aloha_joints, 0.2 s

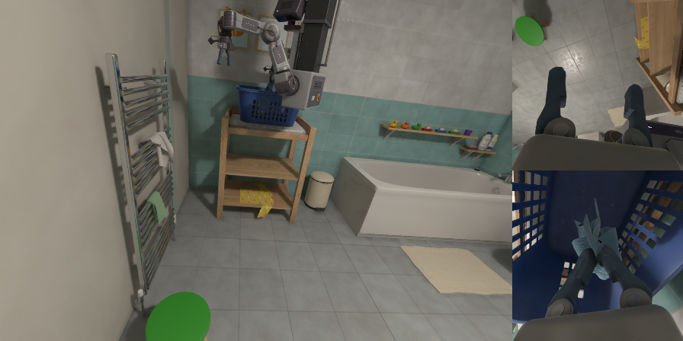R joints 158 32 29 94 71 -45 61, 400 -318 1227, 13 -4 -99, 93 -33 14, 2. L joints 161 8 -41 72 -77 -84 36, 353 369 1323, 0 0 -100, 0 -100 0, 72. Torso joints 579. Base. Camera -482 1412 1303, 43 -80 -41, -85 -51 12
[2.818, 0.142, -0.709, 1.258, -1.346, -1.463, 0.630, 1.00, 2.759, 0.560, 0.507, 1.639, 1.231, -0.778, 1.070, 0.03, 0.579, 0.000, 0.000, 0.000]

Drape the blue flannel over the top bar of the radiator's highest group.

[2.818, 0.142, -0.710, 1.258, -1.346, -1.463, 0.630, 1.00, 2.663, 0.683, 0.487, 1.738, 1.173, -0.635, 1.218, 0.00, 0.579, 0.000, 0.000, 0.000]
